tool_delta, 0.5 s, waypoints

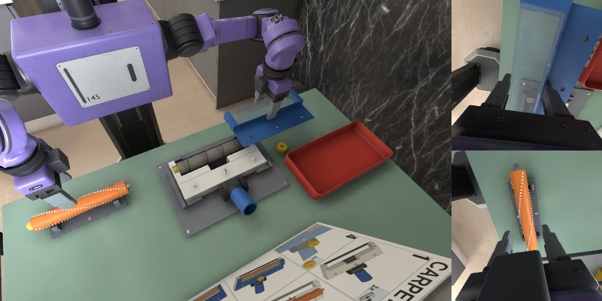R -320 482 209, 0 100 0, 48 0 -88, 56. L 144 504 497, -1 100 -1, 48 0 -88, 56. Base. Camera 599, 4 83 56, 100 -5 0

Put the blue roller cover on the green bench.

R500499501 L604476519501501500490
